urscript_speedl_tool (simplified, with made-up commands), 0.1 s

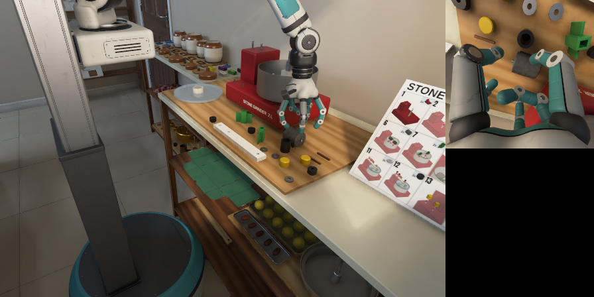R 249 412 828, 6 99 -9, 9 8 99, 62, tips 0 -55 147, 39 -12 147, -12 -17 93, -24 33 147, -52 -17 147. Base. Camera 1347, 0 53 85, 100 0 0

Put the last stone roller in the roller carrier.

speedl(in_tool([0.006, 0.009, 0.110, 0.00, 0.00, 0.00]), a=5)
rq_move(155)
set_thumb([0.000, 0.000, 0.000])
set_index([0.000, 0.000, 0.000])
set_middle([0.000, 0.000, 0.000])
set_ring([0.000, 0.000, 0.000])
set_little([0.000, 0.000, 0.000])
set_base([0.000, 0.000, 0.00])
